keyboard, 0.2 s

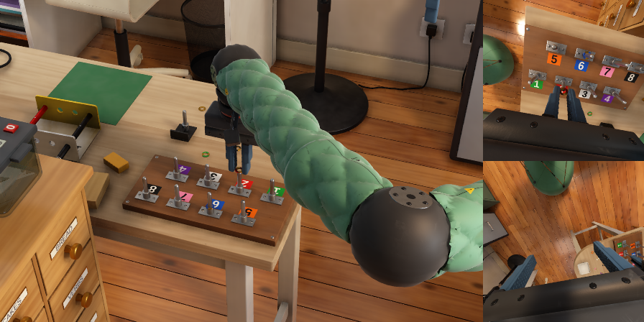R 347 733 1277, 0 100 0, -47 0 -88, 110. L -19 974 1109, 0 100 -1, -94 0 34, 15. Camera 1056, -1 66 75, 100 2 0

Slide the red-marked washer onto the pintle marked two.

L> d1 f5 x6
